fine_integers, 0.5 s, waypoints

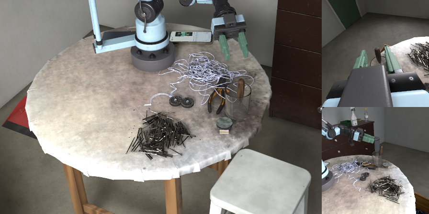R 347 170 203, 93 -11 -35, -12 -99 0, 45. Camera 1558 -351 1091, -75 18 -64, 28 96 -6
34699,17007,20289,25240,-1529,17500,4459

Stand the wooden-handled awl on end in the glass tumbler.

34748,16983,20419,25239,-1436,17397,4459
